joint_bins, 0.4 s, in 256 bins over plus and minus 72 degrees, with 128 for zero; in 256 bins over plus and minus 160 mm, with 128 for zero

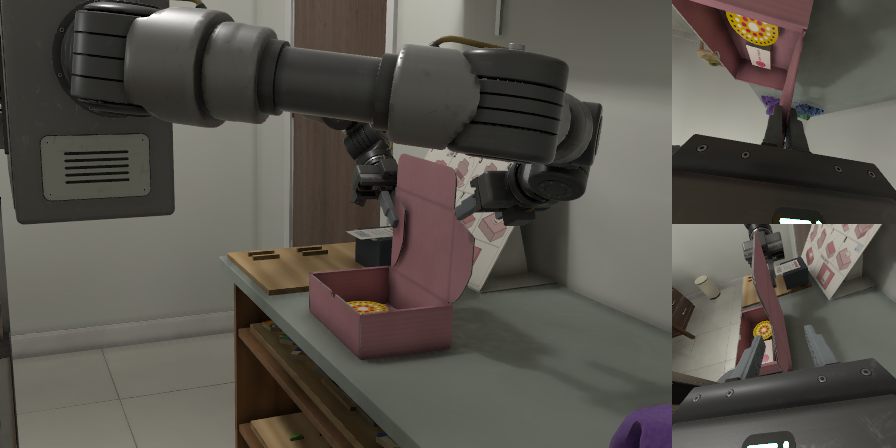R joints 84 41 -95 86 -28 34 66, 605 -111 1030, 4 88 -47, 100 -7 -3, 56. L joints 84 37 -102 78 -35 40 53, 594 133 968, -8 -82 -57, 100 -7 -3, 7. Torso joints 765. Camera -58 -1097 1264, 39 90 -22, 92 -39 2

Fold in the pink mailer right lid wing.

129 120 119 114 120 128 119 129 128 128 128 129 128 128 128 0 128
